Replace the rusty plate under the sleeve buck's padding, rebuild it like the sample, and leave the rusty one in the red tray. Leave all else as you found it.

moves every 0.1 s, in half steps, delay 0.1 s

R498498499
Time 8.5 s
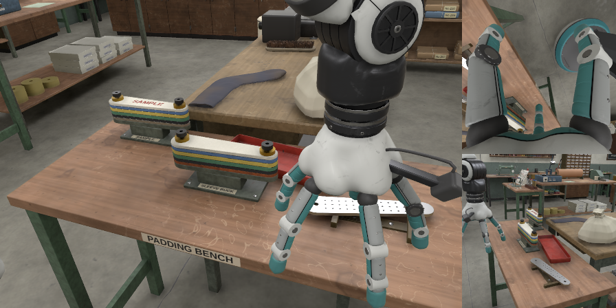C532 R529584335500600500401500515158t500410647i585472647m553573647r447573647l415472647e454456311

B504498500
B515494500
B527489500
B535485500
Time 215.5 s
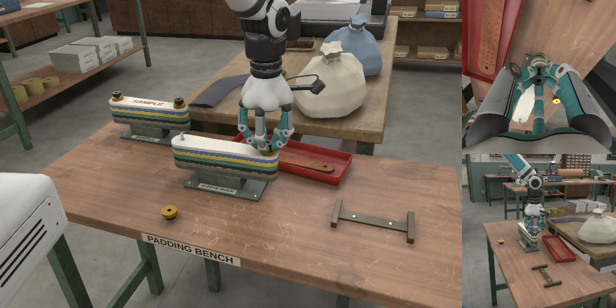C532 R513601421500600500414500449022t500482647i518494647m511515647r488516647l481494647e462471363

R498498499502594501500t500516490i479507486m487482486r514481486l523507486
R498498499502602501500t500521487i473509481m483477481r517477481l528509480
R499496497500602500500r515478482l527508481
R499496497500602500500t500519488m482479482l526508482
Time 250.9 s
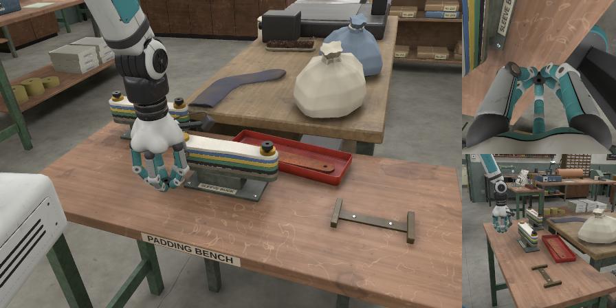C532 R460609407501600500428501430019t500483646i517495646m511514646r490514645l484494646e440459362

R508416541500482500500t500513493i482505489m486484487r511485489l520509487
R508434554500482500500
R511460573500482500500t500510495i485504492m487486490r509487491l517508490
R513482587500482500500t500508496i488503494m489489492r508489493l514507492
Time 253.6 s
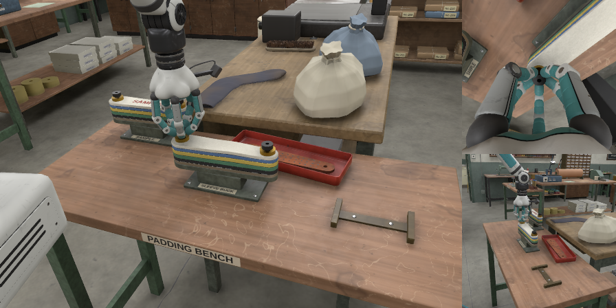C532 R465600440500600500451500413018t500484645i516495645m511514646r490514645l484494646e440467371

R499500497500528500500t500515491i479505487m482481483r514480484l524511483
R499500497500550500500t500512493i482504489m483484486r512483487l520510486
R501500498500574500500t500514491i479505487m482481484r513481485l523511484
R501500498500592500500t500517489i475506483m479478480r516477481l526512480
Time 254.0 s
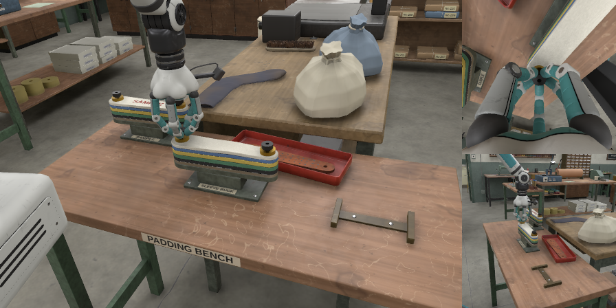C532 R465600440500600500434500425018t500484645i516495645m511514646r490514645l484495646e440467371

R499500497500602500500i475506484
R499500497501604498500
R499500497501604498500
R501500498500604500500
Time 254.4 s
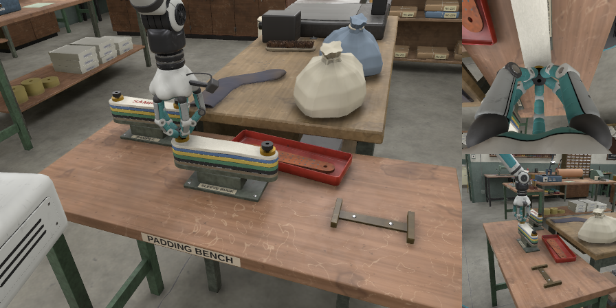C532 R465600440500600500400500497018t500484645i516495645m511514646r490514645l484494646e440467371

R501500498502604501500
R501500498502602501500
R500500500500602500500
R500500500500604500500
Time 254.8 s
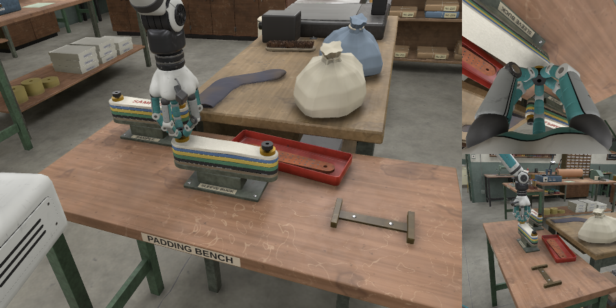C532 R465600440500600500426500567018t500484645i516495645m511514646r490514645l484494646e440466371

R500500500500604500500
R500500500500604500500
R500500500500604500500
R501500498502602501500
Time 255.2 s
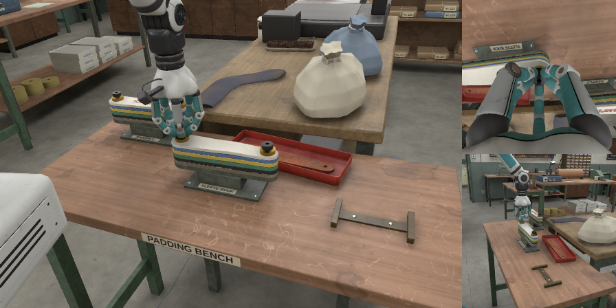C532 R465600440500600500495500600018t500484645i516495645m511513646r490514645l484494646e440467371

R501500498502602501500
R500500500500604500500
R500500500500604500500
R501500498500604500500m479479481
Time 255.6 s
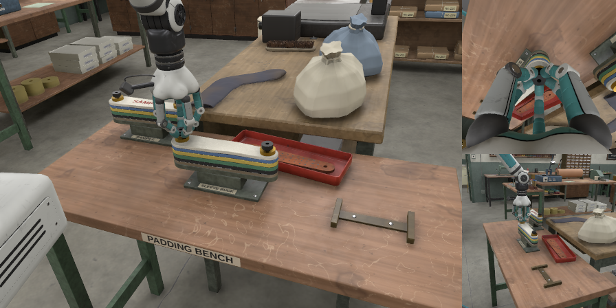C532 R465600440500600500566500575018t500484645i516495645m511513646r490514645l484494646e439467371

R501500498502604501500
R503500499502604501500
R503500499500602500500
R501500498500602500500
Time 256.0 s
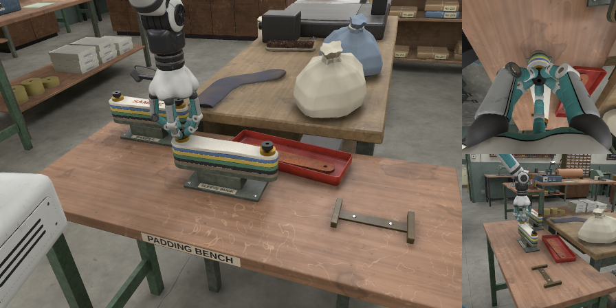C532 R465600440500600500600500508018t500484645i516495645m511513646r490514645l484494646e440466371

R501500498500604500500
R501500498500604500500
R501500498500604500500t500517490i476506485m478479480
R501500498502604501500
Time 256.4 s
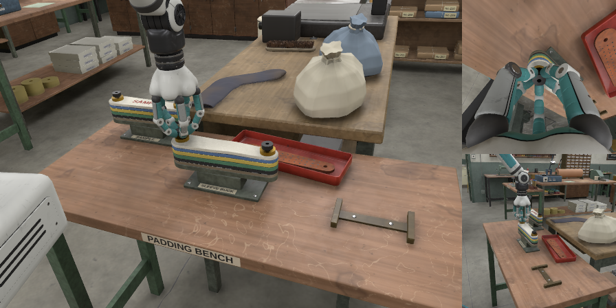C532 R465600440500600500577500436018t500484645i516495645m511514646r490514645l484494646e439467372

R501500498502604501500
R502500496500602500500
R501500498500594500500
R501500498500576500500
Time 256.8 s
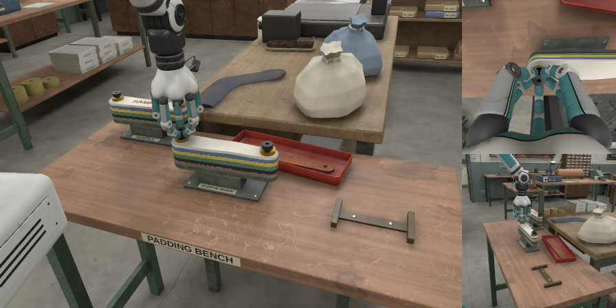C532 R465600440500600500512500401018t500484645i516496646m511514646r490514645l484494646e440467371

R501500498500552500500
R501500498500524500500i476505484r517477480l526514480
hold
hold
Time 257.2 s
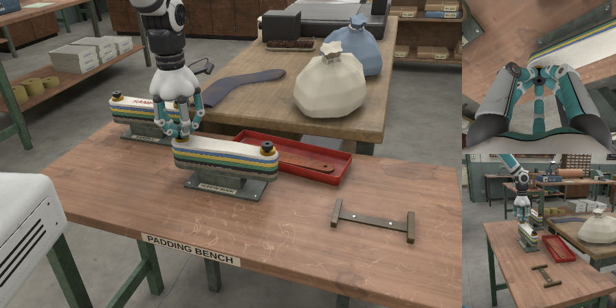C532 R465600440500600500480500402018t500484645i516496646m511514646r490514645l484494646e440467372

Rt500514492i480504488m484482485r514481485l521511485
Rt500505497i492502496m493493495r506492495l509504495
Rt500499500i500500501m500500501r500500501l500500501
Ri501500500m500501500r500501500l499500500
R501500498500496500500
R501502498500488500500t500500499i500500499m500500499r500500499l500500499
R499500497502470501500t500498499i502499499m501502499r499502499l498500499
R499500497502450501500t500492500i507497499m504506499r496505499l493498499
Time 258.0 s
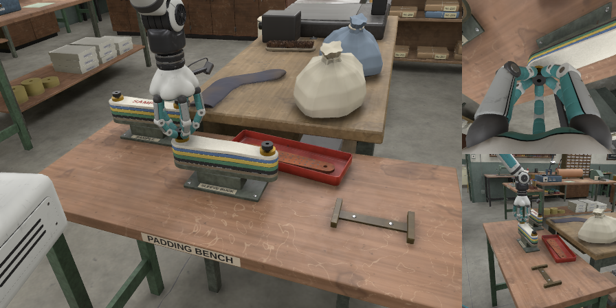C532 R465600440500600500483500401022t500482645i518495646m512515647r489516646l482493646e440467372

R501498498500426500500t500491501i509496500m505508500r495507500l491498500
R501498498500406500500t500494502m503505501r496505502l494499501
R501498498500398500500i503498501
R501498498500396500500
